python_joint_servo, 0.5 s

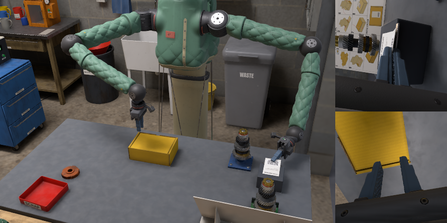R joints 89 31 -109 105 82 -71 -15, 726 -37 1020, 3 0 -100, 100 2 3, 28. L joints 45 82 -92 89 -126 -34 110, 676 663 906, 86 -43 -26, -24 10 -96, 1. Torso joints 861. Base. Camera 2141 638 2032, -81 -29 -51, -32 95 -4
right.servo_j([1.559, 0.536, -1.897, 1.828, 1.437, -1.244, -0.265])
right.gripper.move(0.028)
left.servo_j([0.783, 1.437, -1.600, 1.561, -2.194, -0.595, 1.927])
left.gripper.move(0.001)
torso.move(0.861)
base.move(0.000, 0.000, 0.000)

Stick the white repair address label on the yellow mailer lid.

left.servo_j([0.847, 1.558, -1.543, 1.715, -2.239, -0.475, 1.983])
left.gripper.move(0.000)
